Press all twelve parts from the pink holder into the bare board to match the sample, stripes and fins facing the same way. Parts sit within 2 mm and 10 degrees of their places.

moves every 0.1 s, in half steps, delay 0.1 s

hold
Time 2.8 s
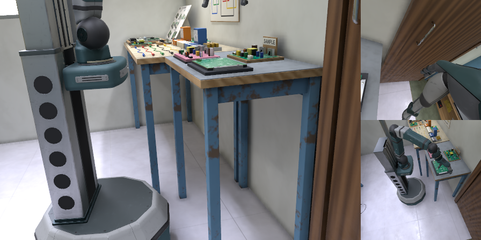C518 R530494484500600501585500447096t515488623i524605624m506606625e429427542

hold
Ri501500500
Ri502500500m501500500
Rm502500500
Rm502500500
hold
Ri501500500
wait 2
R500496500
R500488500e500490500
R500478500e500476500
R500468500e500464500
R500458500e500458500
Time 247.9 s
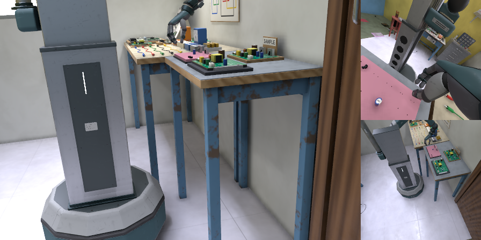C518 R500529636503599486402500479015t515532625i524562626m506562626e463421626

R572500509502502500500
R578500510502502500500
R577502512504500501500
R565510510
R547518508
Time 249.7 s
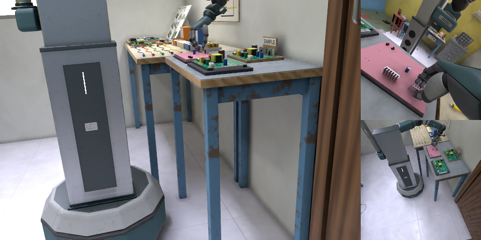C518 R522537639502599488402500480014t515532625i524562625m506561626e473447626

R499500504t500506500i500495500m500494500
Rt500506500i500495500m500499500
Rt500503499i499499500m500498499
Rt501510496i499496498m499494497
R500502500t501516493i498493496m499490495
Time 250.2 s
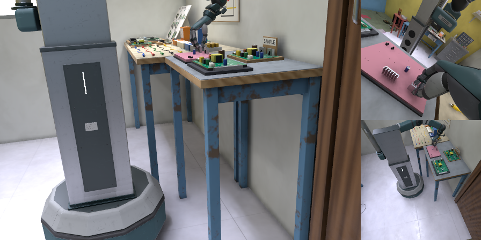C518 R522537639502599488402500480007t515536625i524558626m507557626e473447627

Rt502521492i498490496m499489495
hold
Rt502519493i498491497
R500496500
R500490500
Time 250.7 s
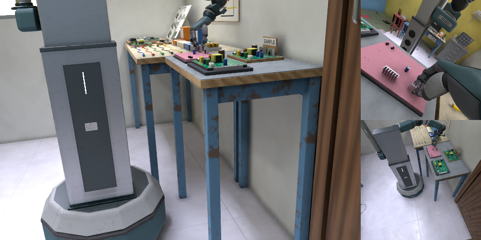C518 R522537639502599488402500480005t515537624i524557625m506557626e473447627

R500478500
R500466500
R500456500
R500454500
R500460500
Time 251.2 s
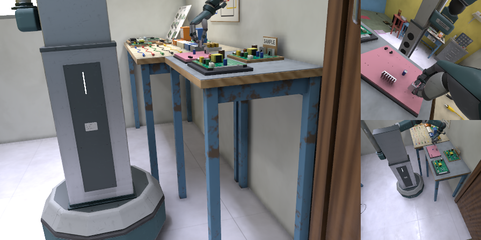C518 R522528639502599488402500480005t515537624i524557625m506556626e471441626

R500472500498502498500
R498482502492514488500
R495492503484530478500
R495492503477548464500
R497492505475564456500
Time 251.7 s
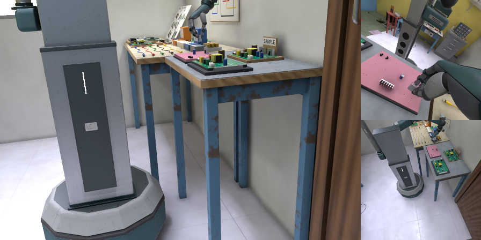C518 R522523640516595474402518504005t515537624i524557625m506556626e468432626

R497492504477572452500
R497494504481576455500
R500494502487580456500
R502494502493582458500
R502494500496584460500
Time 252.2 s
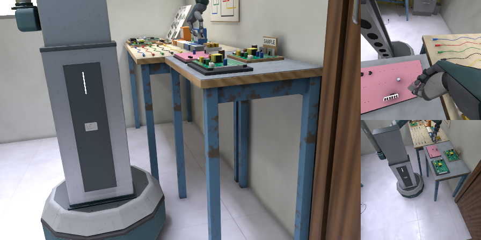C518 R522522640523582448434553554005t515537624i524557625m506556626e461417625

R502496498502588464500
R504498499507588465500t501519493
R504498499511590466500
R504498499517590467500
R505500497521590470500
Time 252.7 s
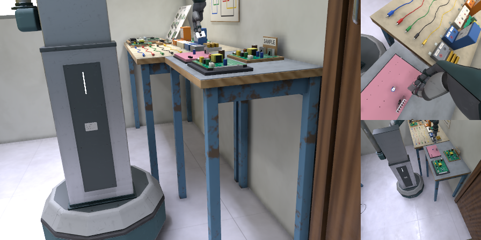C518 R522521640501583444519555582005t515537624i524557625m506556626e456407621

R503502496526590473500
R501504496532590474500
R501504496536588473500
R501504494540586476500
R500506492546584477500
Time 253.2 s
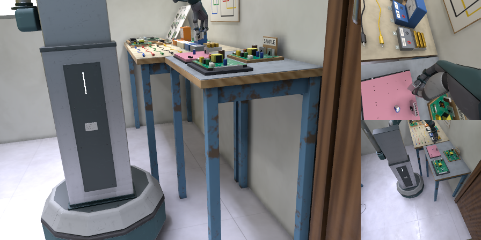C518 R522522640489596474579525556005t515537624i524557625m506556626e450400615

R498508491550580478500
R498506491544566483500
R497506493535548487500
R499504496520526492500
R500502498
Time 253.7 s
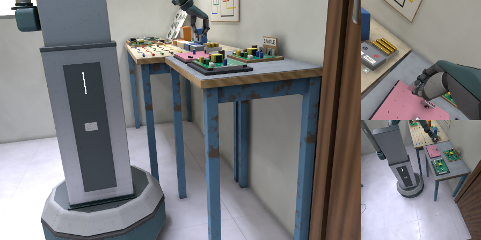C518 R522524639498599512599500512005t515537624i524557625m506556626e449398613

hold
hold
B498500500
B491500500
B482500500
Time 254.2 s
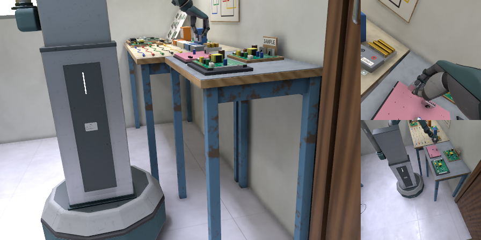C518 R522524637499599512599500512005t515537624i524557625m506556626e450398611

B472500500
B463500500
B454500500
B447500499
B441500499
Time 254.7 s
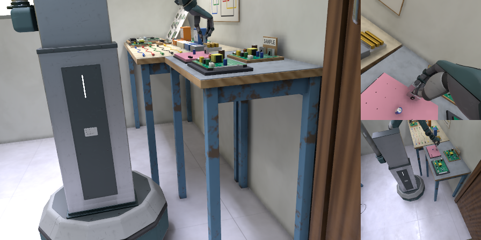C518 R527524618499599512599500512005t515537624i524557625m506556626e454398592

B435500499
Rt500518493m499490495 B431500500
B429500500
B429500500
B428500499
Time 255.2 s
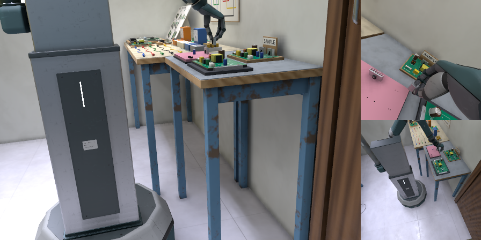C518 R536524584499599512599500512005t515537624i524557625m506556626e463398557

B429500499
B433500500
B437500500
B443500500
B450500499
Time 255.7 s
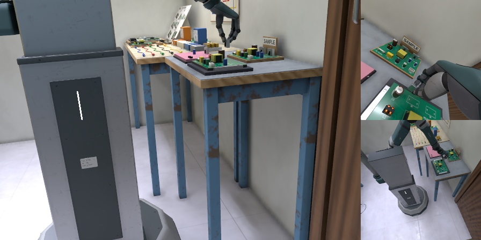C518 R544524550499599512599500512005t515537624i524557625m506556626e471398524

B457500500
B465500500
B474500500
B484500500
hold
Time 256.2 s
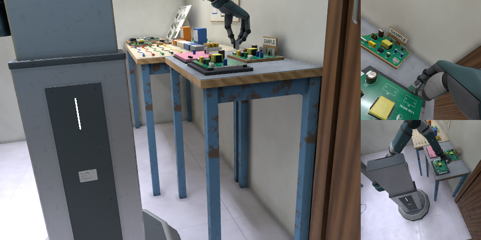C518 R548524534499599512599500512005t515537624i524557625m506556626e475398508

hold
hold
hold
R500500502
R496500518500496500500
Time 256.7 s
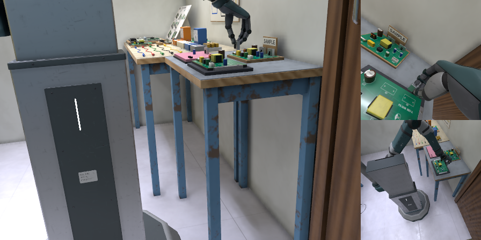C518 R548524535499599512599500512005t515537624i524557625m506556626e475398508

R491500535500494502500
R487500552500490502500
R484500566500486502500
R485506562500488502500
R488516549500492502500
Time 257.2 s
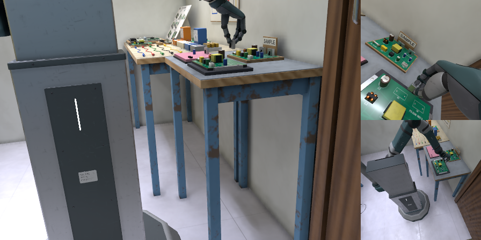C518 R545525547496599511598502521005t515537624i524557625m506556626e474399513

R492528527500496502500
R496536511
R497536504500500500500
R500528502
R500518500
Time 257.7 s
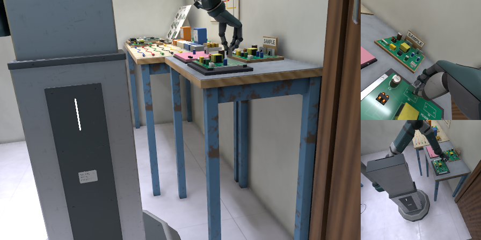C518 R543533550495599511597503523005t515537624i524557625m506556626e478404517

R500512500
hold
hold
hold
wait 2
R501500496498498498500
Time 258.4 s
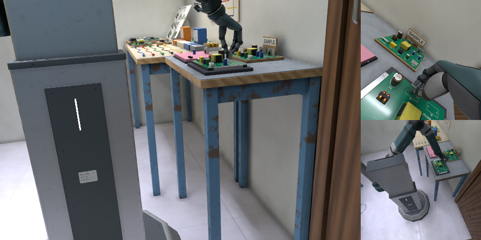C518 R544534550495599511597502523005t515537624i524557625m506556626e479405517

R501500494
R501500496498498498500
hold
R500504500
R500506500
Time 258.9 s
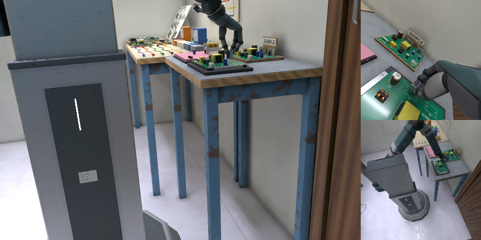C518 R544535550496599510597501525005t515537624i524557625m506556626e479405517

R500508500
R498510500
hold
hold
hold
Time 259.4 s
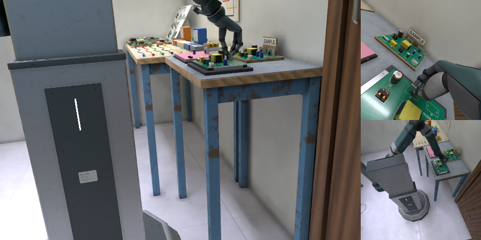C518 R544536550496599511597501524005t515537624i524557625m506556625e480406517

R500504500
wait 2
R500516500
R498526500
R498532498t503520492
R498538498
R498538498
R498538500
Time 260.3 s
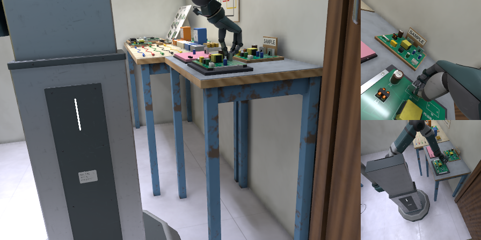C518 R543536549497599511597500524004t515537624i524557625m506556625e481407518

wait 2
R500528500
R500518500
R502512500
R502506500
R502504500
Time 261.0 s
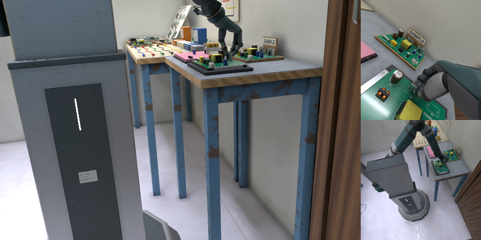C518 R544536550496599510597501525004t515537624i524556625m506556625e480407517

hold
hold
R500502500t501510497i499496499m500495498
R502498500t500500499i500499500m500499500
Rt500498500i500502500m500502500
R500498500t500497500i500504500m500504500
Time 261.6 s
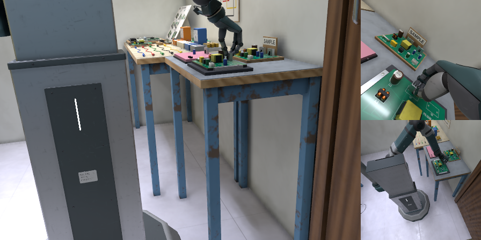C518 R544536550496599510597501525007t515534624i524557625m506556625e480406517

R500492500
R500486500i500502500m500502500
R500478500
R500474500m500502500
R500474500i500501500
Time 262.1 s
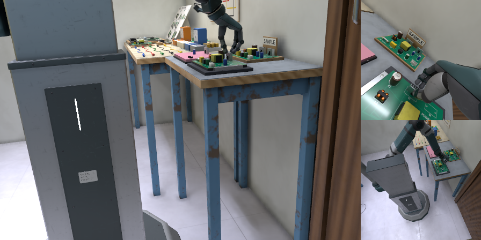C518 R544532550496599511597501525012t515533624i524560625m506560625e478403516

R500480500
R500488500
Ri500501500m501501500
hold
hold
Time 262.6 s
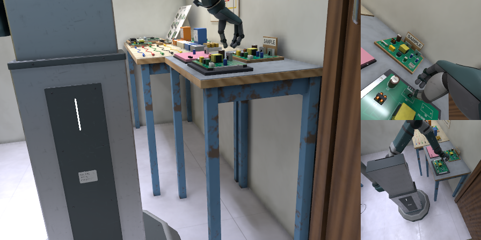C518 R544529550496599510597501525014t515532624i524561625m507562625e476402516

B502500500
B509500500
B518500500
B529500500
B538500500
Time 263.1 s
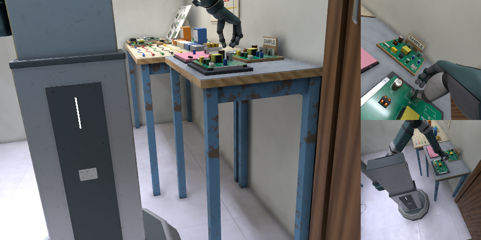C518 R542529556496599511597501525014t515532624i524562625m507562625e475402522

B546500500
B553500499
B560500499
B565500499
B569500500
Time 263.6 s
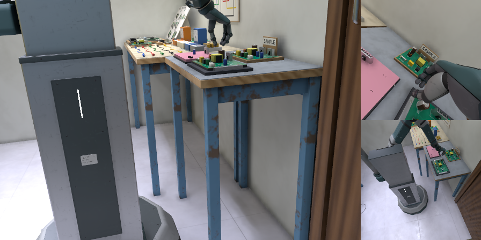C518 R535529587496599510597501524014t515532624i524562625m507562625e468402550

B571500500
B572500500
R500500500 B572500499
B570500499
B567500499
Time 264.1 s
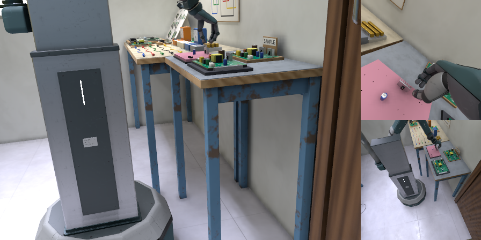C518 R527529619496599510597501524014t515532624i524562625m507562625e460402586

B562500500
B555500500
B549500500
B542500500
B532500500
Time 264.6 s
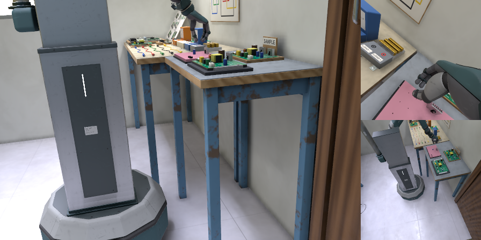C518 R521529647496599510597501524014t515532624i524562625m507562625e453402613

B522500500
B513500499
hold
hold
hold
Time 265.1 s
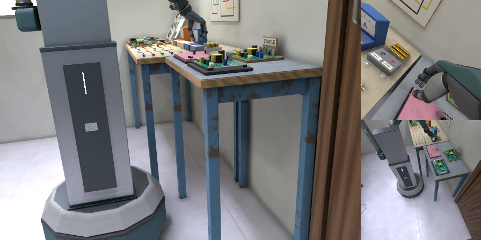C518 R519529652496599510597501524014t515532624i524562625m507562625e452402619

R496500479498500500500t500498500i500501500m500501500
R491500457496502499500
R486498432495502497500
R485498417493502496500
R482502410490504498500
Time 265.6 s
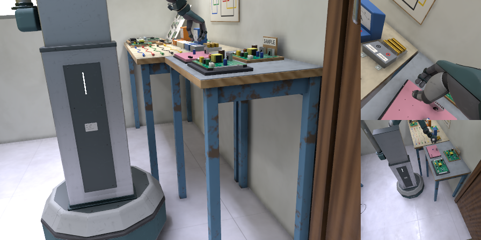C518 R517529640498600506597500522017t515531624i524562625m507563625e451399614

R484502411490504498500
R486508421492504498500
R490516441494504499500
R495530466496502499500
R499538485
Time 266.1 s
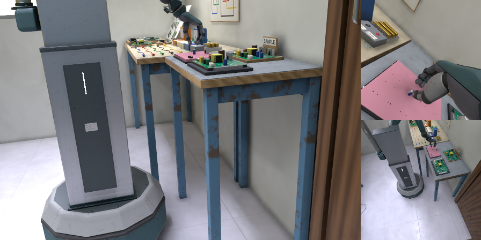C518 R514532623500600500598500519017t515531624i524562625m507563625e452399607

R501536496
R500528498
R500520498
R500514500
hold
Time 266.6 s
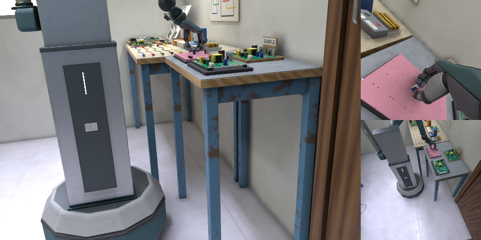C518 R514539623500600500598500519017t515531624i524562625m507563625e457404608

hold
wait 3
R498500502t500504500i500496500m500495500
R497500504
R497500504m500495500
Rt500503500i500496500m500494499
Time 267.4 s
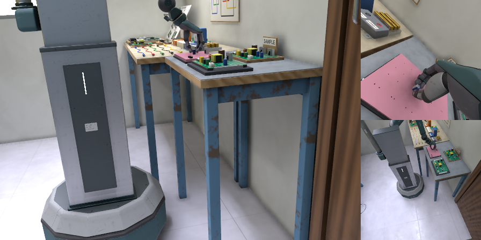C518 R514539623500600500598500519010t515534624i524559625m507559625e457404608

Rt500503500i500496500m500495500
Rt500503500i500496500m500495500
Rt500501500i500500499m499500500
Rt501506498i499499499m499498498
Rt501510496i499497498m499497497
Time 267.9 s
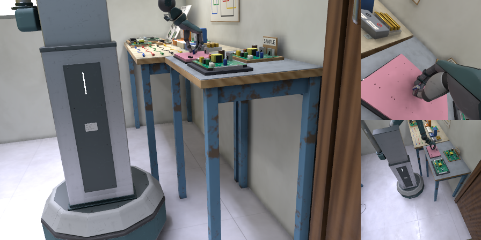C518 R514539623500600500598500519007t515535624i524558625m506555625e457404608

Ri499496499
R500496500i499494498m500496498
R500488500t500507498
R500478500
R500466500
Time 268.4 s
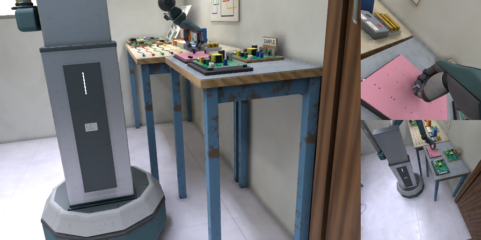C518 R514537623500600500598500519004t515536623i524557625m506555624e455402608

R500458500
R500454500
R500462500
R500472502
R500486502
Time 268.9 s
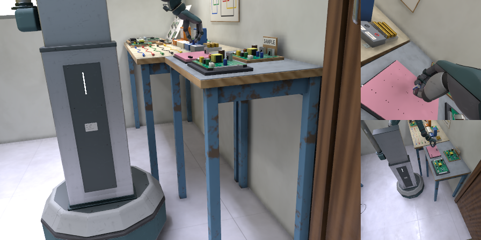C518 R513527623500600500598500519004t515536623i524557625m506555624e449395606

hold
hold
R500500500
B496500500
B487500500
B477500500
